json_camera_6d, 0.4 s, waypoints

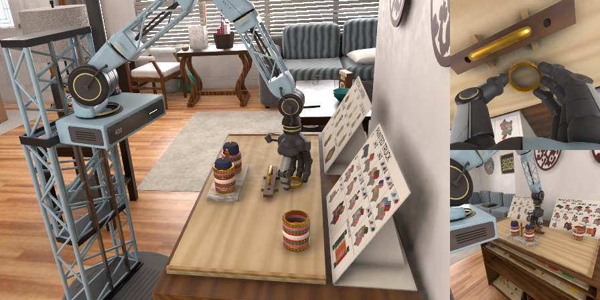R 239 99 1448, 8 91 40, 58 -37 72, 65, tips 0 -45 176, 30 34 178, 0 43 178, -30 30 179. Base. Camera 723, -7 -91 -40
{"arm": {"position": [0.239, 0.099, 1.448], "rotation": [-0.809, -0.172, 0.562, 0.581, -0.371, 0.724], "gripper": 0.065, "thumb": [0.000, -0.045, 0.176], "index": [0.030, 0.034, 0.178], "middle": [0.000, 0.043, 0.178], "ring": [-0.030, 0.030, 0.179]}, "base": [0.000, 0.000, 0.000]}

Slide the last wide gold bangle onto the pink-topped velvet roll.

{"arm": {"position": [0.208, 0.020, 1.427], "rotation": [-0.728, -0.215, 0.651, 0.680, -0.346, 0.647], "gripper": 0.050, "thumb": [0.000, -0.031, 0.174], "index": [0.030, 0.032, 0.177], "middle": [0.000, 0.031, 0.177], "ring": [-0.030, 0.021, 0.177]}, "base": [0.000, 0.000, 0.000]}
